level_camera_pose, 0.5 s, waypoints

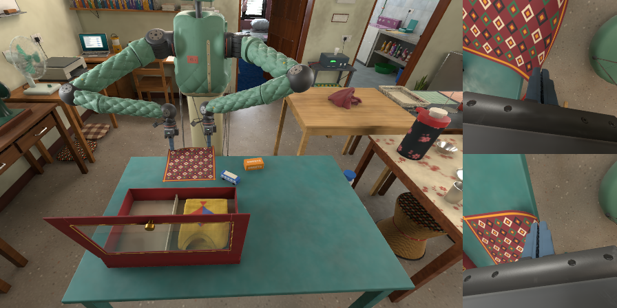R -317 769 990, 2 96 -29, -7 29 95, 2. L -108 765 1023, 3 96 -29, -8 29 95, 2. Base. Camera 813, 2 63 78, 100 -3 0
R421692498502596471493529595002 L473691506503596471492529595002 B500500500

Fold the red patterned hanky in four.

R421686492502597475493525597002 L474684500502597476492525597000
